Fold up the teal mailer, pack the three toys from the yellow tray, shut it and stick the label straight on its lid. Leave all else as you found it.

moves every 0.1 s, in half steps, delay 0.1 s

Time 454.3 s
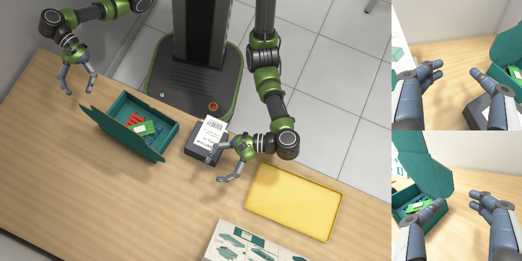C571 R412830400509531405400500490046t500468645i512531647m488531646e455841500 L523832334421530447445500583048t500532645i512468646m488467646e565832433

Lt500497500i500503500m500503500
Lt500501500i500500501m500501500
Lt500501500m500501500
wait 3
B496504494
B487514482
R503498504500500500500 B476526466
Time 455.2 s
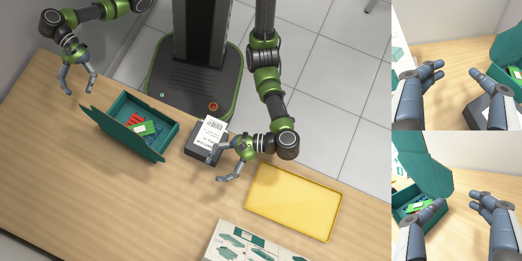C571 R411830402508531405400500491046t500468645i512531647m488531646e457841503 L522832334420531448446500584046t500532645i512469647m488469646e566832433

B468535454
R513492508 B465540449
L508498503500500500500 B466539451
L499502496 B471533459
B481521471
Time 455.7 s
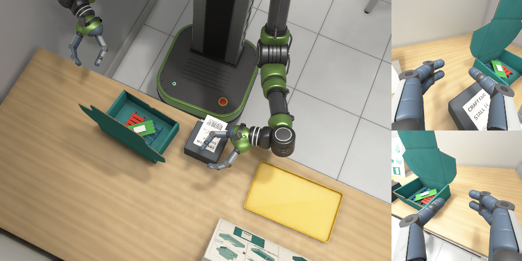C571 R420829432492530405400500508046t500468645i512531647m488531646e481841523 L518831347412530462460500592046t500532645i512469647m488469646e576832435

B492509487
hold
hold
hold
hold
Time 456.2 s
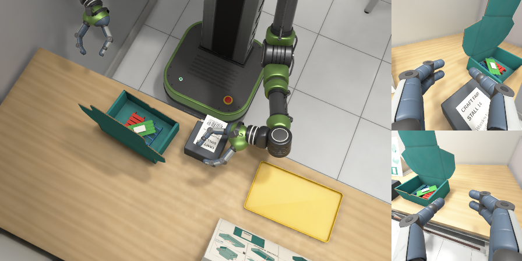C571 R420830436489531406401500512046t500468645i512531647m488531646e483841525 L514832348411531465464500593046t500532645i512469647m488469646e577831435

R507494505
hold
hold
hold
hold
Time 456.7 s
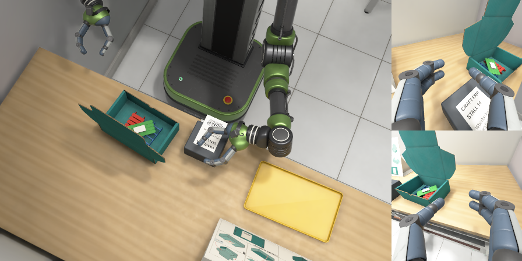C571 R421830436489531406401500511046t500468645i512531647m488531646e484841525 L515832348411531465464500593046t500532645i512469647m488469646e577832435

L502498502
hold
hold
R489500462502496500500 L474500486500500498500
R474504422504492501500 L447500471503500496500
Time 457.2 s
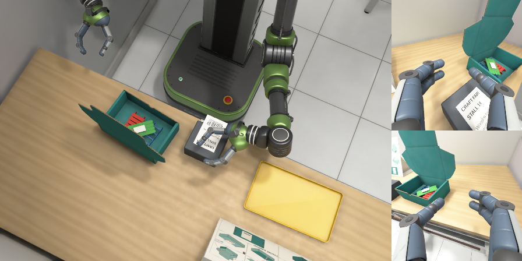C571 R421830435489531406401500511046t500468645i512531647m488531646e483841525 L515832348411531465464500593046t500532645i512469647m488469646e577831435

R464504392504488499500 L427500460503502494500
R461506386506486499500 L423500456503500492500
R463504386506486499500 L425500456503500492500
R465504386506486501500 L427500460501500492500
R467502387504488501500 L431498471501502494500
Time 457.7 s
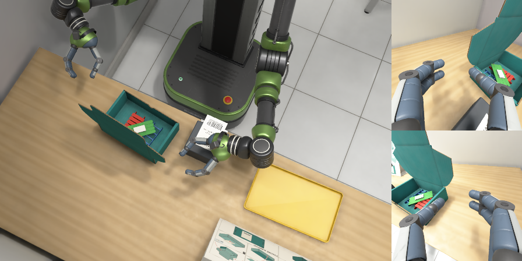C571 R413831411499535406400500501046t500468645i512531647m488531646e463838511 L498832338413536467464499593046t500532645i512469647m488469646e570825424

R468504389504488501500 L438498484501504496500
R481502399504488501500 L445498501502504498500
R497502413504488501500 L452500516500506498500
R523500432502488500500 L458498527500508500500
R543498449502488500500 L460496531500508500500
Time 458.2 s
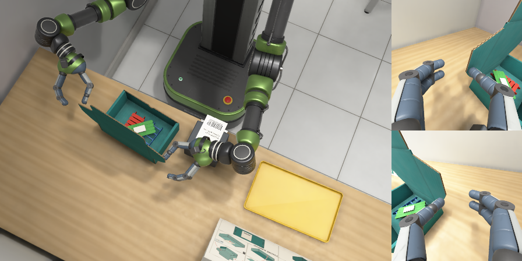C571 R410833389508538408400500491046t500468645i512531647m488531646e450831496 L486833338412538470468500595046t500532645i512469647m488469646e564821420

R556498459500488500500 L461496533500508500500
R555496463500490500500 L462498531500508500500
R540498475500492500500 L475500521
hold
L497498504500502500500
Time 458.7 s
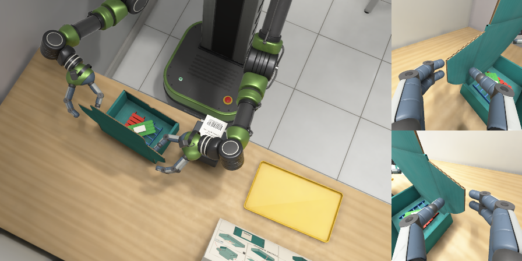C571 R419833382514538409401500485046t500468645i512531647m488531646e451830492 L479833343411538475472500596046t500532645i512469647m488469646e562821422

R502498502
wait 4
L504498503
hold
hold
hold
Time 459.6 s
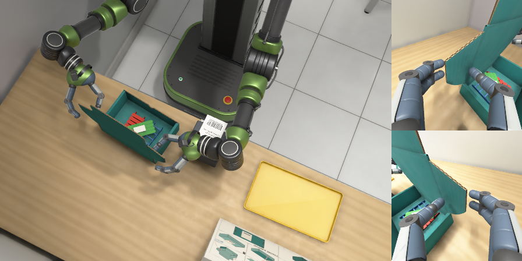C571 R419832382515538409401500484046t500468645i512531647m488531646e451830492 L479832343411538475473500596046t500532645i512469647m488469646e562821421

Rt500504500i500495500m500496500 L504498503t500496500i500505499m500504500
R501498504500502500500t500505500m500495500 L506498503500498502500i500506499
R503498506i500495500 L507498505t500495500m500505500
R503498508498504500500t500505500i500495500m500495500 L507498505498496502500t500496500i500505500m500504500
R503498508498504500500t500505500i500495500m500495500 L507498505498496500500t500496500i500504500m500504500
R503498508498506502500i500495500m500495500 L507498507498494500500t500496500i500504500m500504500
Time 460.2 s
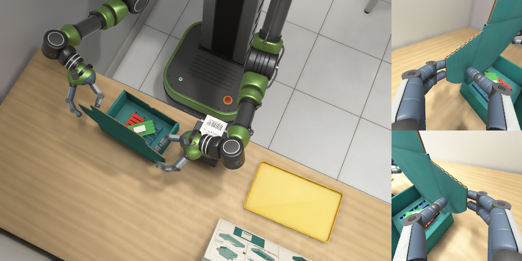C571 R419833383513538408401500486032t500475645i512524647m488524646e452831493 L480832343411537473471500596033t500526645i512476646m488475646e563822423

R505498509500508502500t500505500i500495500m500495500 L507498509500492500500t500496500i500504500m500504500
R507500511500512500500t500504500i500495500m500495500 L507498511500490500500t500496500i500504500m500504500
R511498511500516500500t500504500i500495500m500495500 L506500513500484500500t500496500i500504500m500504500
R513498512500520500500t500504500i500495500m500495500 L506498515500480500500t500496500i500504500m500504500
R514498514500522500500t500504500i500495500m500495500 L506498519500478502500t500496500i500504500m500504500
